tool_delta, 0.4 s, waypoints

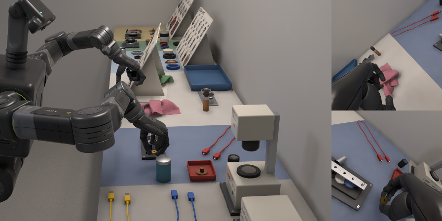R -35 681 1374, 0 100 0, 100 0 8, 11, tips 15 31 124, 24 58 125, 6 56 125, -10 41 57, -22 42 51. L -138 606 1790, 0 100 0, -100 0 -8, 22, tips 16 -21 107, 16 -73 108, 6 -43 74, -10 -40 66, -21 -39 59. Base. Camera 733, 0 37 93, 100 0 0

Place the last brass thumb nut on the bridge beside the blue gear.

R537501462500500502489t501515495i499493498m500493497r500501500l500500500 L500500500500500500501t500500500i500500500m501500500r500500500l500500499 B500500500
